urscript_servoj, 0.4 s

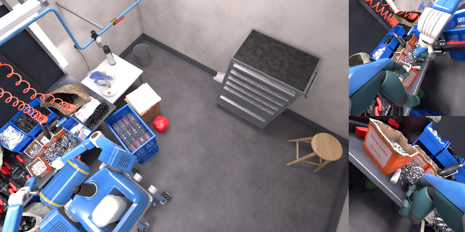R joints 56 14 -69 81 21 -75 75, 581 93 1, 1 0 -100, 100 6 1, 2, tips 18 34 106, 19 59 107, 6 43 74. L joints 28 83 -33 126 70 -52 23, 494 256 154, 0 0 -100, -87 49 0, 63, tips 15 -8 124, 21 -86 125, 4 -85 126. Torso joints 561. Base. Camera -360 -236 1559, 25 -33 -91, -81 -59 -1
servoj([0.9833, 0.2449, -1.1965, 1.4090, 0.3638, -1.3177, 1.3103]) # right
rq_move(249) # right
set_thumb([0.018, 0.034, 0.106]) # right
set_index([0.019, 0.059, 0.107]) # right
set_middle([0.006, 0.043, 0.074]) # right
servoj([0.4908, 1.4561, -0.5736, 2.1916, 1.2196, -0.9155, 0.3941]) # left
rq_move(89) # left
set_thumb([0.015, -0.008, 0.124]) # left
set_index([0.021, -0.086, 0.125]) # left
set_middle([0.004, -0.085, 0.126]) # left
set_torso([0.561])
set_base([0.000, 0.000, 0.0000])

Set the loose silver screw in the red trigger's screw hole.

servoj([0.9765, 0.2422, -1.1992, 1.3857, 0.3700, -1.3021, 1.3018]) # right
rq_move(247) # right
set_thumb([0.017, 0.033, 0.106]) # right
set_index([0.018, 0.061, 0.108]) # right
servoj([0.4969, 1.4493, -0.5770, 2.1836, 1.2220, -0.9201, 0.3891]) # left
rq_move(90) # left
set_middle([0.004, -0.086, 0.126]) # left
